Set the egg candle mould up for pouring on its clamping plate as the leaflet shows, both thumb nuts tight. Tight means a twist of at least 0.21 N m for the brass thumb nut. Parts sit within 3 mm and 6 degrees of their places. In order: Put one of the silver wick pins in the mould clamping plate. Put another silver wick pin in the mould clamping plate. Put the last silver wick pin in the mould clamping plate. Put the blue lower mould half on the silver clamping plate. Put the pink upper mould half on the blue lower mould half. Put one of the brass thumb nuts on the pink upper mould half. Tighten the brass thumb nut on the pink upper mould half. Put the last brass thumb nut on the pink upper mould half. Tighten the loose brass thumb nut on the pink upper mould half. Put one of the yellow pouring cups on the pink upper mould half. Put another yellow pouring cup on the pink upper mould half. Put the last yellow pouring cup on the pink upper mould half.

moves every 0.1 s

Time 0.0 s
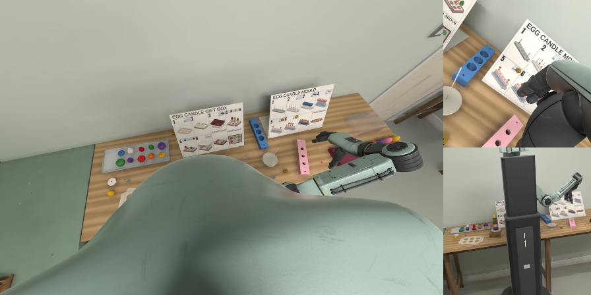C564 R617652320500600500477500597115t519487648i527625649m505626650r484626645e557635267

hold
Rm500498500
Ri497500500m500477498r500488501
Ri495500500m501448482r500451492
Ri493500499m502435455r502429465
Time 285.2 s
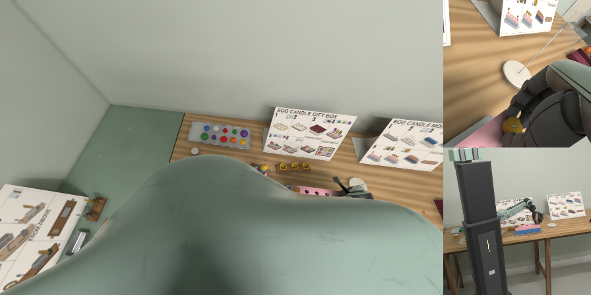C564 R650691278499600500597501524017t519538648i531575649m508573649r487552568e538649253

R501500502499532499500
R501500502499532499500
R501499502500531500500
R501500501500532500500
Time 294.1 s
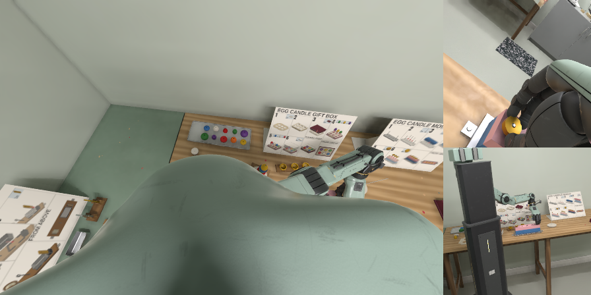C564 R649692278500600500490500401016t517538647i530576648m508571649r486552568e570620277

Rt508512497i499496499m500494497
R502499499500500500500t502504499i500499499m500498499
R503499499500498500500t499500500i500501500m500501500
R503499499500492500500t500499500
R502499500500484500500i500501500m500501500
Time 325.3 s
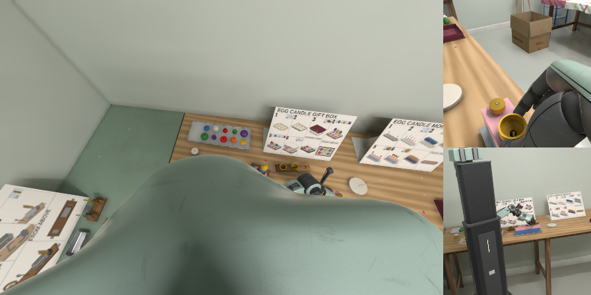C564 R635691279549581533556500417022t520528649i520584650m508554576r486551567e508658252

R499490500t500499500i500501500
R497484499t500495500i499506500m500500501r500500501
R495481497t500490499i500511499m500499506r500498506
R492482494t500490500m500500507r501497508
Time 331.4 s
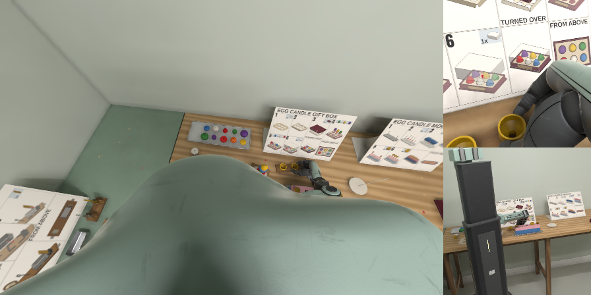C564 R610708322457581540568500573021t520528649i520584650m508553589r487548580e534651255

Rt500499500i500498500
Rt500501499i500493498m500500499r500500498
Rt500505498i501489497m500500496r500500496
Rt501508498i501491498
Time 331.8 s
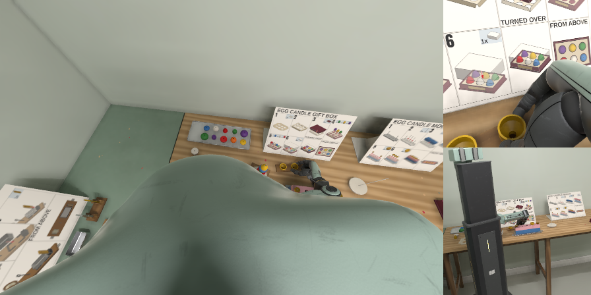C564 R610708322457581540568500573021t519527649i520581650m508553588r487548578e534651255

Rt501510498m500500496r500500496
Rm500500496r500500497
R499497500i501492499m500500496r500500497
R500495500t501508499m500500496r500500497
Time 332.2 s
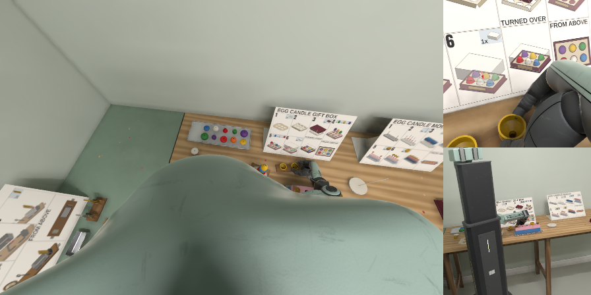C564 R610708322457581540568500573020t519528648i520582650m508553583r487548574e534651255

R500491500
R500488500i501491498m500500496r500501497
R500487500
R500486500m500500497r500501497
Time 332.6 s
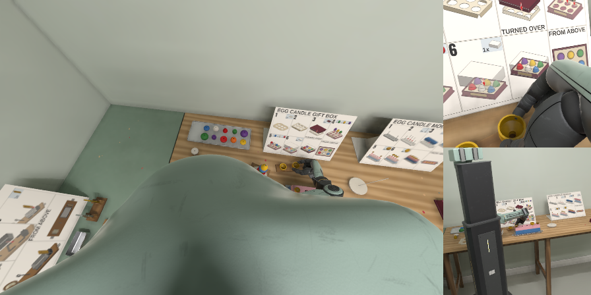C564 R610703322458581540568500573020t519528649i520581650m509553578r487549571e534651255

R500491500i501492498m500501498
Rm500501498r500501498
hold
hold
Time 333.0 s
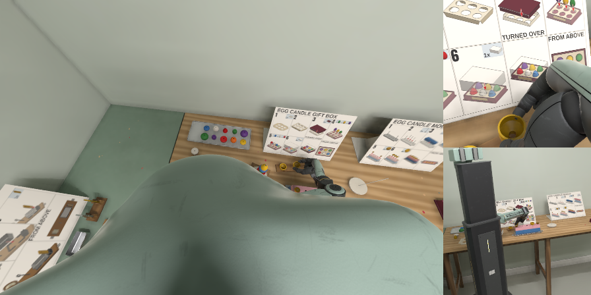C564 R610701322457581540568500573020t519528649i520581650m509554576r487550568e533651255

R500493499500502500500r500502499
R500486497500504500500
R500484493500507500500
R501484490500510500500
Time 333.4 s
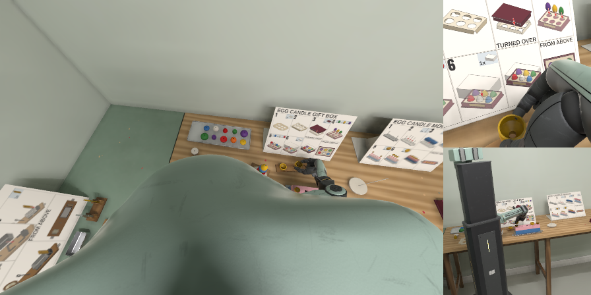C564 R611695320461582543574500567020t519528649i520581650m509554576r487552567e530652254

R502484488500513500500
R502486487500516500500
R503487486500517500500
R503487486500517500500
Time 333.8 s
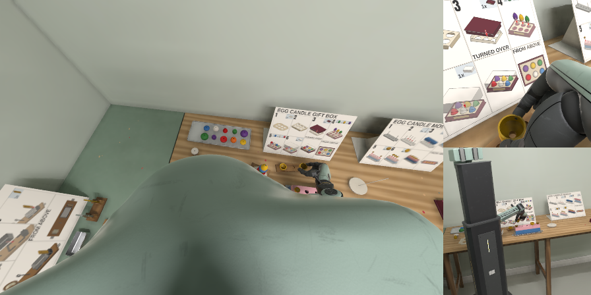C564 R613688314473582551588500547020t519528649i520581650m509554576r487552567e521655251

R502488486500518500500
R502489485501518500500
R502490485500517500500
R502491486500517500500
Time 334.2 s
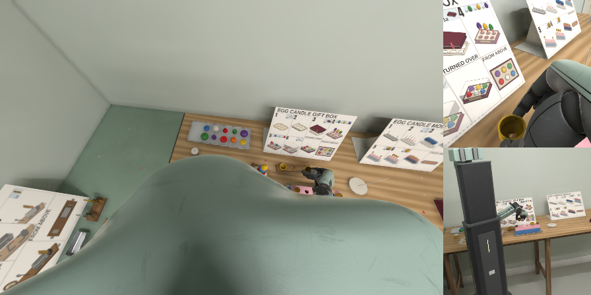C564 R614683308488581557598500522020t519528649i520581650m509554576r487552567e511658250

R503491487500517500500
R503491486500518500500
R502492486500518500500
R502492487500517500500
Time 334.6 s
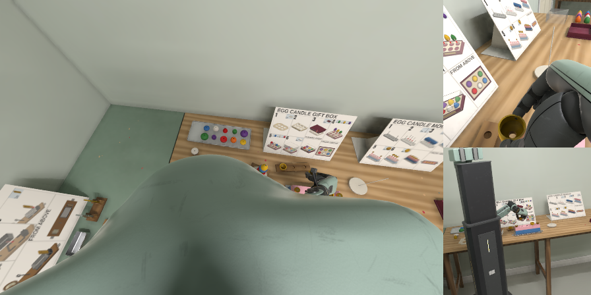C564 R616680301503581558600500494020t519528649i520581650m509554576r487552567e503658248

R502493487499517500500
R503493487499518500500
R502494487500518500500
R502494487500517500500
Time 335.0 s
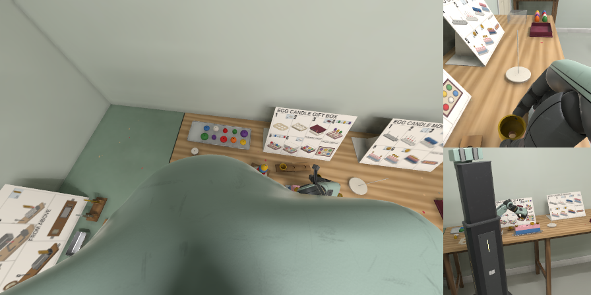C564 R618677295519581555595500467020t519528649i520581650m509554576r487552567e499659248

R502495487500517500500
R503496487499518500500
R503496488499518500500
R503497488500517500500
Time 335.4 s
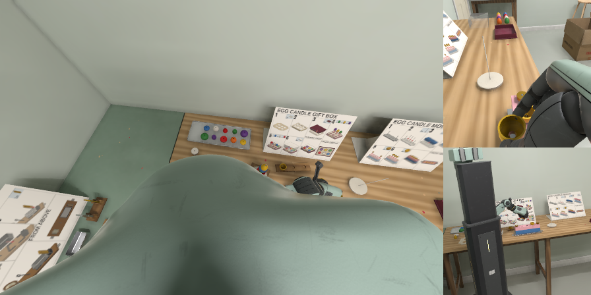C564 R620675289533581548582500443020t519528649i520581650m509554576r487552567e497659247

R504500487500517500500
R503503488500517500500
R503506489499516500500
R503509490499515500500
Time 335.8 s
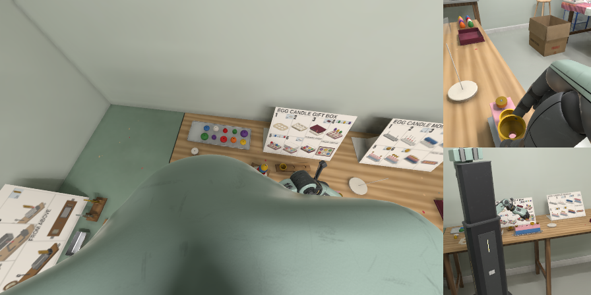C564 R622676283544581538565500424020t519528649i520581650m509554576r487552567e499659248

R502514492500512501500
R501518494500508501500
R501518497500505500500
R500515499
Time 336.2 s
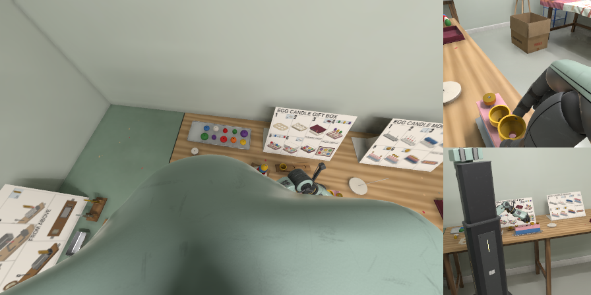C564 R623684281548581533556500417020t519528649i520581650m509554576r487552567e499659249

R500508500
hold
hold
R499503499
R499507498
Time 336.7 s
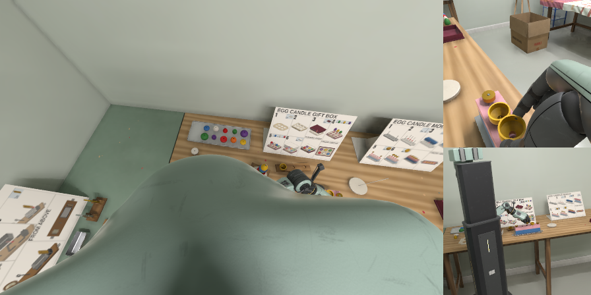C564 R622685281548581533556500417020t519528649i520581650m509554576r487552567e499659248

R500508498
R500507499
R500507500
R500507500
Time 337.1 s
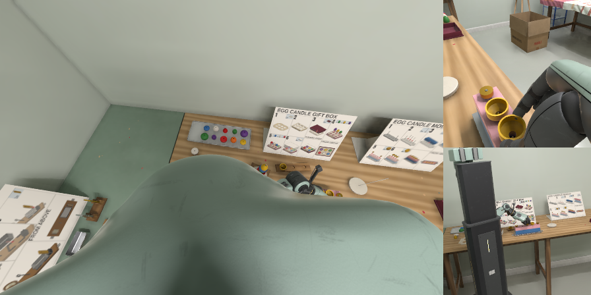C564 R623689280548581533556500417020t519528649i520581650m509554576r487552567e498659248

R499505500
R499504500t502507499i501494499
R500502500500501500500t500502500i500498500
R500501500t500499500i500501500
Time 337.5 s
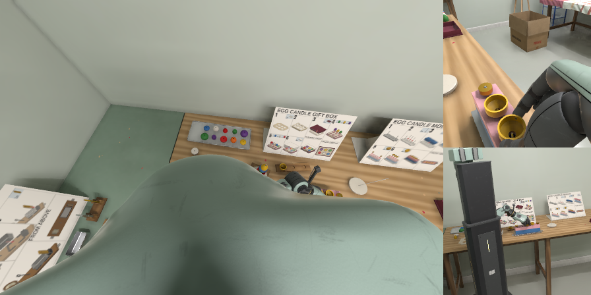C564 R622691280548581533556500417021t520528649i520581650m509554576r487552567e498659248

hold
R500500500500499500500t499501500i500499500
R500496500t500501500i500499500
R499490500t500499500i500501500
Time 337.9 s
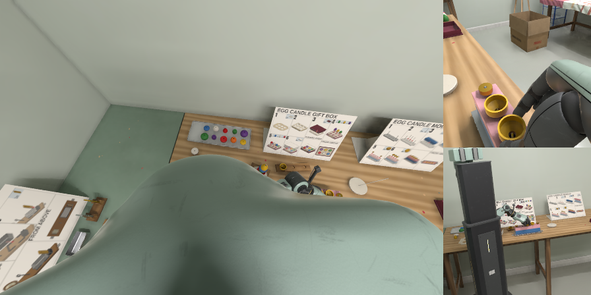C564 R622690280548581533556500417023t519527649i520582650m509554576r487552567e498659248

R498484499t500494500i499506500m500500501r500499501
R496481497t500490499i499512499m500499506r500498506
R492482494t500491500i500511500m500499507r500496508
R488486492t500496500m499500507r500497508
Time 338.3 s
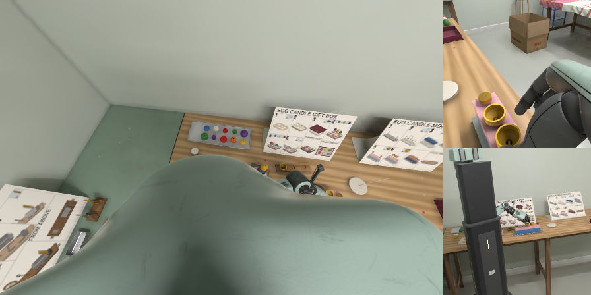C564 R620683279548581533556500417035t519518648i519593650m509553580r487550572e497659247

R488491492m499500507r500499506
R491496493m500500506r500500504
R496499497m500499505r500500503
R499500500
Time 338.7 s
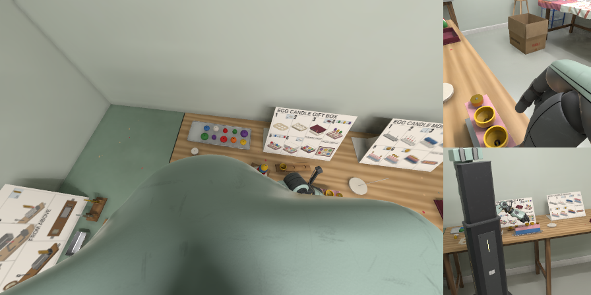C564 R616680276548581533556500417037t519518649i520595650m508553588r487548579e493659246

R500500500
hold
R500499500
R500496501500498500500
